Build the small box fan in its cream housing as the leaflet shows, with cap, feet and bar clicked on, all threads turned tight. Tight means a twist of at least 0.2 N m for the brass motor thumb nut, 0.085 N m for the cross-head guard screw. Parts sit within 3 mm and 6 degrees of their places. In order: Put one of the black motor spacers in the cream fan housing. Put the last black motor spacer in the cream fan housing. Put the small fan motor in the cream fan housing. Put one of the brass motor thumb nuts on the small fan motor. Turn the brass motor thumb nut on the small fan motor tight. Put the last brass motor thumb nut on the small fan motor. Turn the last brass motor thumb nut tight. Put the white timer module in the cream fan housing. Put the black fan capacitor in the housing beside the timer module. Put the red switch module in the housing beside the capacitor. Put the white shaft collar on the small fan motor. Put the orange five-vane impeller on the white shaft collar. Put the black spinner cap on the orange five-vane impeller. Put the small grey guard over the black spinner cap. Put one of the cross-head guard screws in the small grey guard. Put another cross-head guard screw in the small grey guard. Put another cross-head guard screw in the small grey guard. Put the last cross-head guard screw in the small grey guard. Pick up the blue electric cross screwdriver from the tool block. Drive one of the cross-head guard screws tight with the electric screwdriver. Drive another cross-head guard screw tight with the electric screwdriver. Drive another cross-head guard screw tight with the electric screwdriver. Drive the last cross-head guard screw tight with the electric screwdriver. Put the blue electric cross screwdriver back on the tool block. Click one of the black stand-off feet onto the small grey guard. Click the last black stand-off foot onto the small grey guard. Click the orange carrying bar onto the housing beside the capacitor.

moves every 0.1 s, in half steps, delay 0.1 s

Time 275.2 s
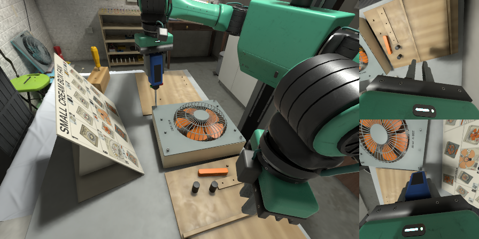C541 R482567387501600499414500449042e477526480 L534574282500600500483500401018e625536292

R501506502500502500500
hold
R501506502
R501508502
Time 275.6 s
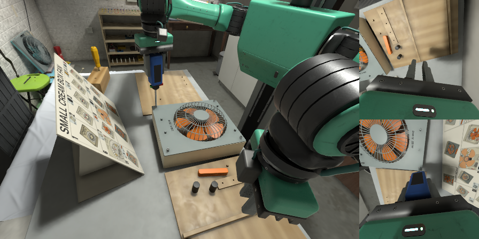C541 R482567387501600499414500450042e477526480 L534574282500600500483500401018e625536292

R501508502500502500500
hold
R501506502
hold
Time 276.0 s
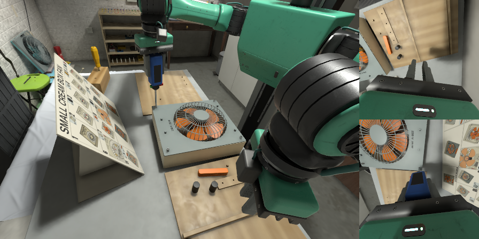C541 R482567387501600499413500450042e477527480 L534574282500600500483500401018e625536292

R501508504498502501500
hold
R501506502500502500500
hold
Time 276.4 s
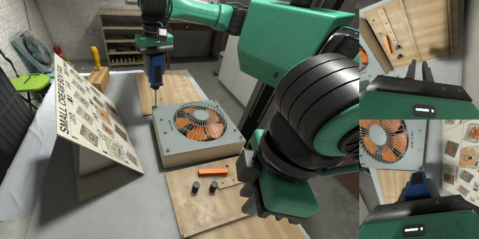C541 R482567388501600499413500451042e477527481 L534574282500600500483500401018e625536292

R501508502
hold
R501506502500502500500
R501506502500502500500
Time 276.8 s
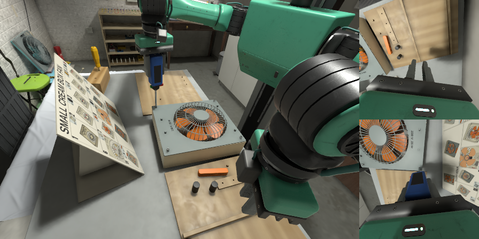C541 R482568387501600499412500452042e477527480 L534574282500600500483500401018e625536292

hold
R501508502
R501508502500502500500
hold
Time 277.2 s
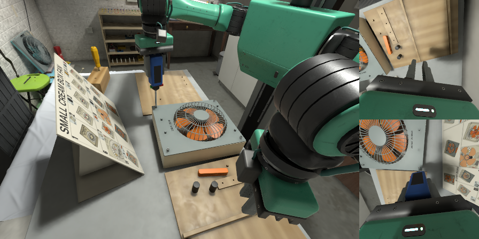C541 R482568387501600499412500453042e477527480 L534574282500600500483500401018e625536292

hold
R501506502500502500500
hold
R501508502
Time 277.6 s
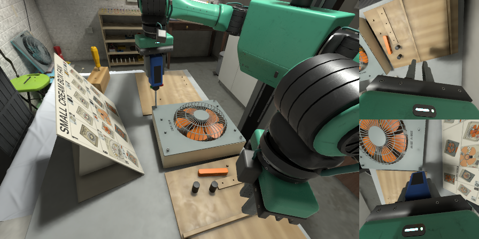C541 R482568387501600499412500453042e477527480 L534574282500600500483500401018e625536292

hold
hold
R501496502500500500500
hold
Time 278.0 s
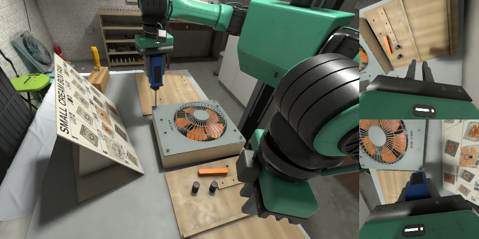C541 R483568387500600499412500452042e477527480 L534574282500600500483500401018e625536292

hold
hold
hold
R501496502500502500500
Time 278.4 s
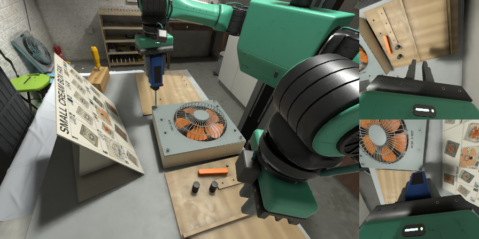C541 R482568387501600499412500452042e477527480 L534574282500600500483500401018e625536292

R501492502500496500500
R501478497
R506464487
R516462459
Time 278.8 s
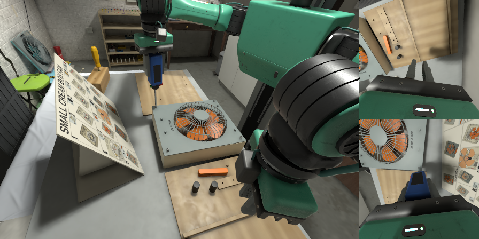C541 R482565386501600499413500451042e478525479 L534574282500600500483500401018e625536292

R523476428
R528488407500502500500
R529494400
R530496402498502501500
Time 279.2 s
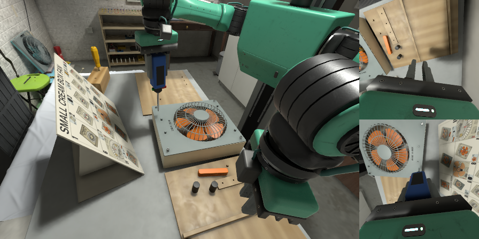C541 R487562368501600500413501451042e482523461 L534574281500600500483501401018e625536292

R530496402
R530496402498502501500
R532498401
R529500405498502501500
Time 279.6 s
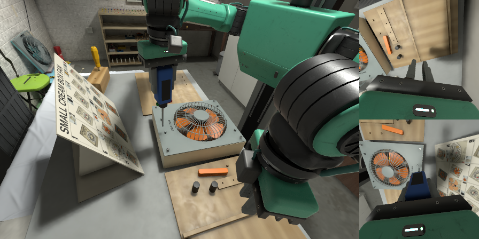C541 R494562348502600500412501452042e491522440 L534574281500600500483500401018e625536292

R526502414
R518506437499502503500
R511510463
R505506485
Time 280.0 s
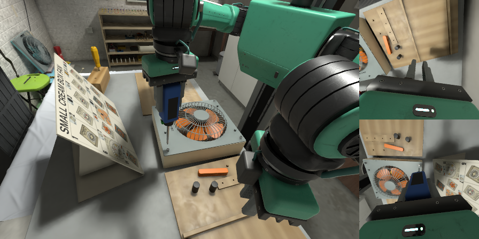C541 R498564333501600500411501454042e501522426 L534574281500600500483501401018e625536292

hold
hold
hold
hold
hold
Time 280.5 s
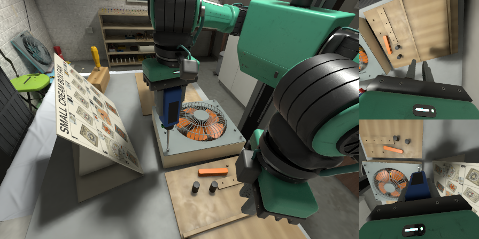C541 R498564332501600499411501454042e502523426 L534574282500600500483500401018e625536292

hold
hold
R502502506
R503506507
R503508507
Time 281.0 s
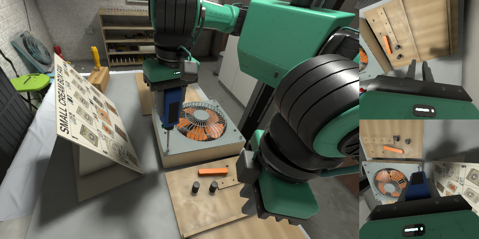C541 R498565333501600499411500453042e501523426 L534574281500600500483501401018e625536292

R502506506499502498500
R501508504
R501508504
hold
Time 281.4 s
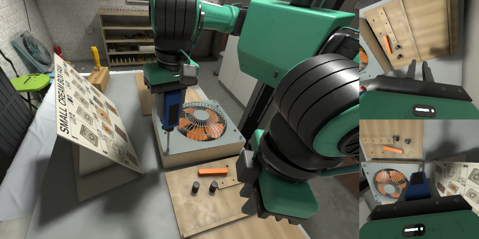C541 R498566333501600499411500454042e501524426 L534574282500600500483500401018e625536292

hold
R501508504502502499500
hold
hold
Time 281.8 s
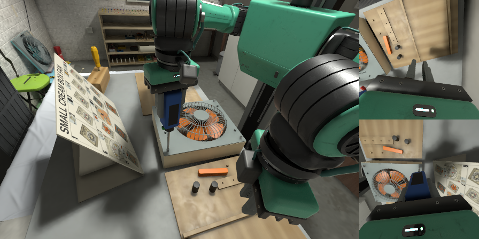C541 R498567333501600499411500455042e501524426 L534574281500600500483500401018e625536292

R501506504499502498500
hold
R501506504
hold
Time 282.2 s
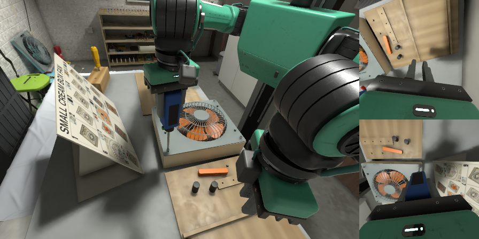C541 R498567333501600499410500456042e501524426 L534574282500600500483500401018e625536292

hold
R501506504502502499500
R501508504
hold
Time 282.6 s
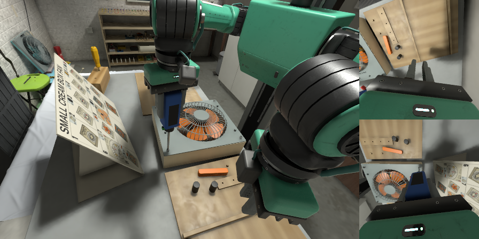C541 R498567333501600499410500457042e501524426 L534574282500600500483500401018e625536292

R501506504499502498500
hold
hold
R501506504
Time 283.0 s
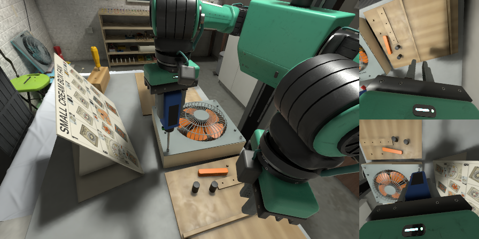C541 R498567333501600499410500457042e501524426 L534574282500600500483500401018e625536292

hold
R501506504502502499500
hold
R501508504
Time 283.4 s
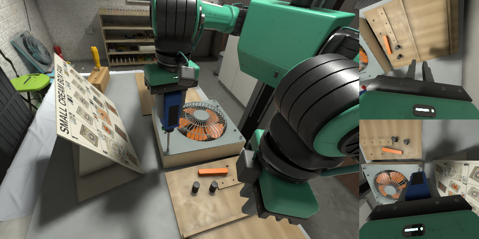C541 R498567333501600499409500458042e501524426 L534574282500600500483500401018e625536292

R501506504499502498500
hold
R501506504
hold
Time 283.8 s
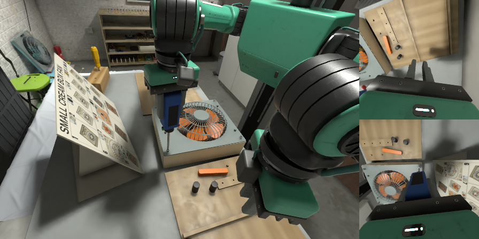C541 R498567333501600499409500459042e500524426 L534574282500600500483500401018e625536292

R501508504
R501508504500502500500
R501506504
hold
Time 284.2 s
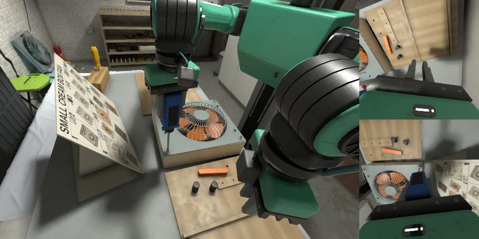C541 R498567333500600499408500460042e500524427 L534574282500600500483500401018e625536292

R501506502501502497500
hold
R501508504
hold
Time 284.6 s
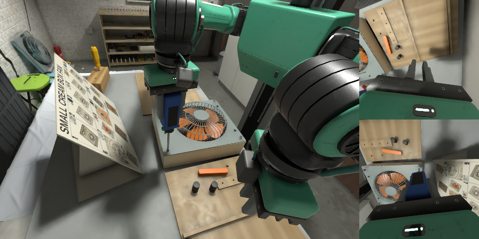C541 R498568333501600499408500461042e501524426 L534574282500600500483500401018e625536292

R501506504499502498500
hold
hold
R503508503
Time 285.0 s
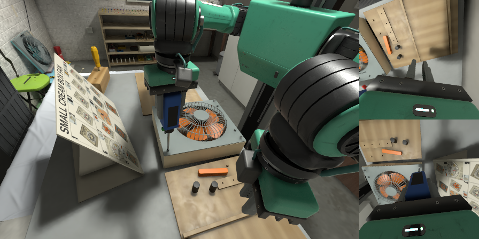C541 R498568333501600499408501461042e501525426 L534574282500600500483500401018e625536292

R503508503500502500500
hold
hold
hold
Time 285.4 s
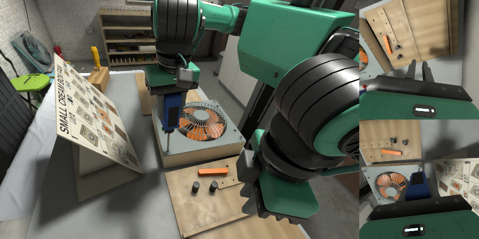C541 R498568333500600499407500462042e501524426 L534574282500600500483500401018e625536292

hold
R501504504499502498500
R501506504
hold
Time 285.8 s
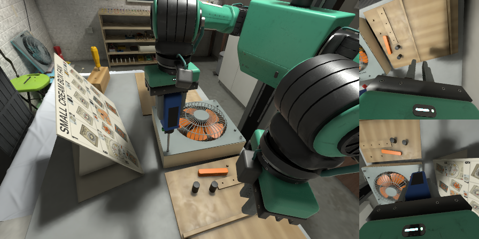C541 R498568333501600499407500462042e500525426 L534574282500600500483500401018e625536292

hold
hold
R501508502
R501496502500500500500
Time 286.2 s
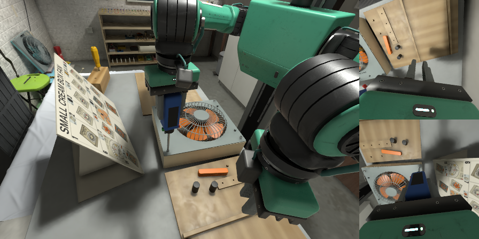C541 R498568333500600499408500462042e500525426 L534574282500600500483500401018e625536292

hold
hold
hold
hold
hold
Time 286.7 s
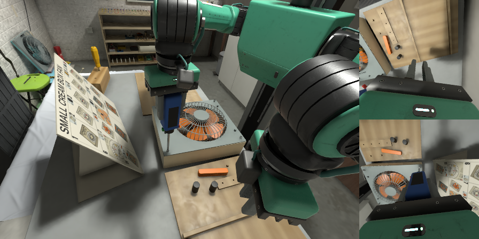C541 R498568333500600499408500461042e501524426 L534574281500600500483500401018e625536292

R500496504498502501500
R501490504497498499500
R502474506
R511456506
R538446515
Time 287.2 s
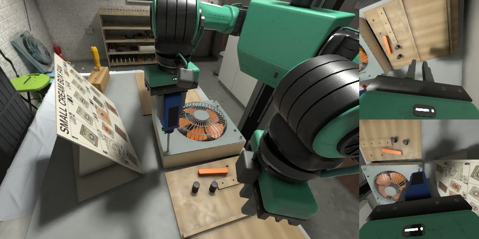C541 R498566333501600498408500460042e500522427 L534574281500600500483501401018e625536292

R570450524
R592462530500502500500
R601474533
R606486533
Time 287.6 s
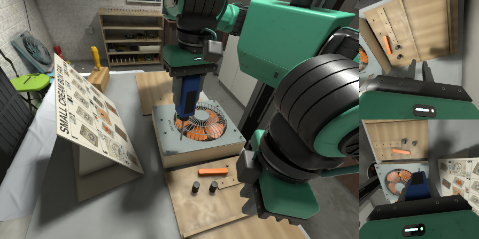C541 R513557337500600498408499461042e499518430 L534574281500600500483501401018e625536292

R608492533
R608496533502502499500
R608498535
R608502535
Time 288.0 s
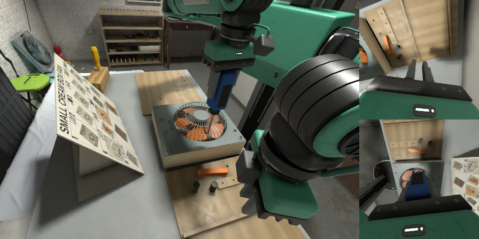C541 R535556343500600499408500462042e500517429 L534574281500600500483501401018e625536292

R606508533499502498500
R601518531
R591526529
R564530520
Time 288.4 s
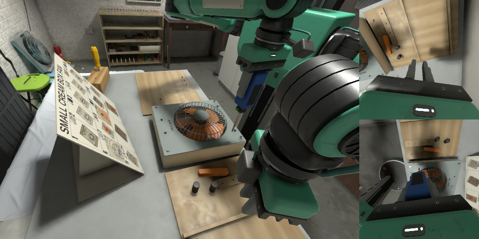C541 R556559349501600499407500463042e503517425 L534574282500600500483501401018e625536292

R535528512
R513518506
hold
hold
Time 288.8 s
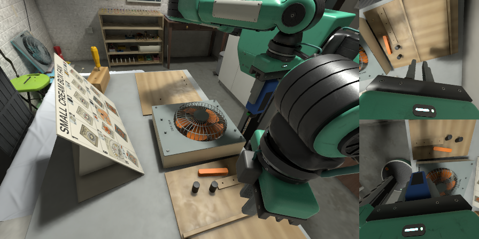C541 R563564351501600499407500463042e504519423 L534574281500600500483501401018e625536292

hold
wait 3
R500498504
R500502504
R500506504
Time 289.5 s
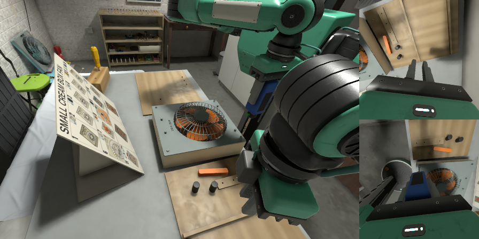C541 R563564351501600499407500463042e504520424 L534574281500600500483501401018e625536292

R501506504
R501506502500502500500
R501506504
R501508504
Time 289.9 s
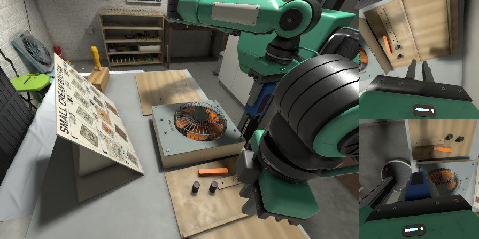C541 R563566351501600498407500463042e504520424 L534574281500600500483500401018e625536292

R501506504
R499506503502502499500
hold
hold
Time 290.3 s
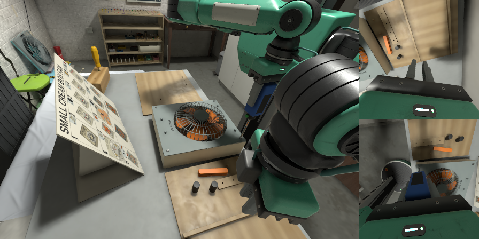C541 R563566351501600498407500464042e504520424 L534574281500600500483500401018e625536292

hold
R501504504500502500500
R501506504
hold
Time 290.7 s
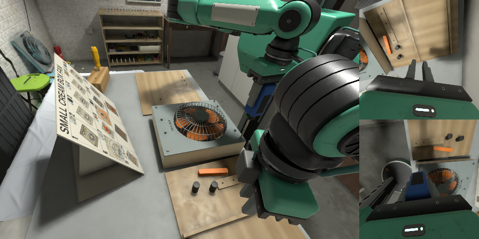C541 R563566351501600498406500465042e504521424 L534574282500600500483500401018e625536292

hold
R501504504502502499500
hold
R501506504
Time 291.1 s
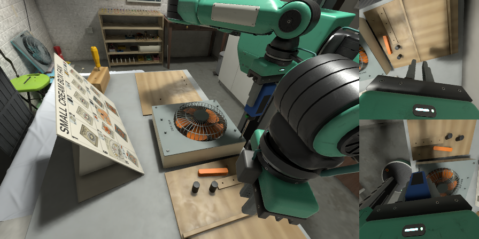C541 R563566351501600498406500466042e504521424 L534574282500600500483500401018e625536292

hold
R501506504500502500500
hold
hold
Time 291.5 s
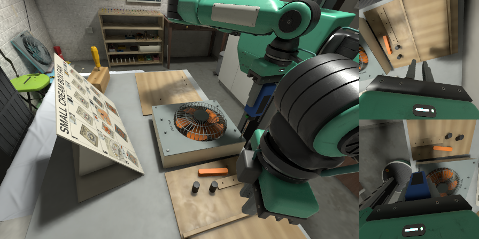C541 R563567351501600498406500467042e504520424 L534574282500600500483500401018e625536292

hold
R500504504502502499500
hold
R501506504
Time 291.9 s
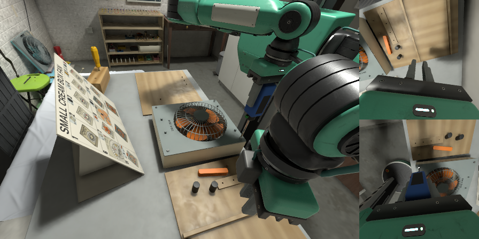C541 R563567351501600498405500467042e504521424 L534574281500600500483500401018e625536292

hold
R501506504500502500500
hold
hold
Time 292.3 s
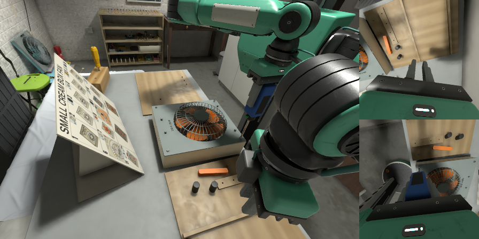C541 R563567351501600498405500468042e504521424 L534574282500600500483500401018e625536292

hold
R499504503502502499500
hold
R501506504
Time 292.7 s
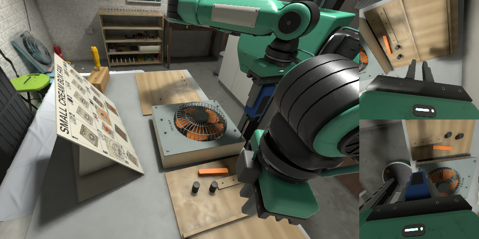C541 R563567351501600498405501469042e504521424 L534574281500600500483500401018e625536292

hold
R501506504500502500500
hold
hold
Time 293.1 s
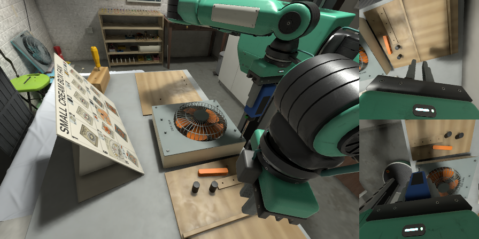C541 R563567351501600498405500470042e504521424 L534574282500600500483500401018e625536292

hold
R500506504500502500500
hold
hold
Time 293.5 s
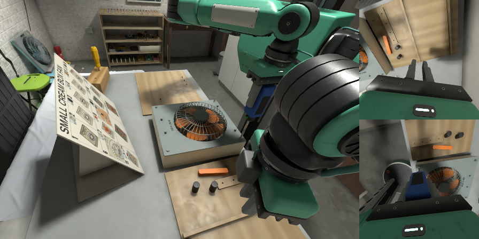C541 R563567351501600498404500471042e504521424 L534574282500600500483500401018e625536292

hold
R501506502502502499500
hold
hold
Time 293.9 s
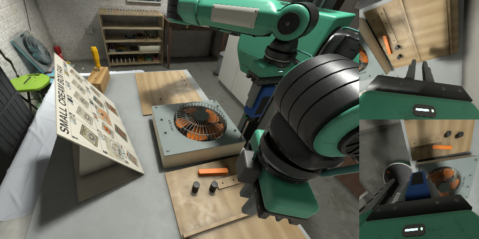C541 R563568351501600498404501472042e504521424 L534574282500600500483500401018e625536292

hold
R501506504500502500500
hold
R500506504
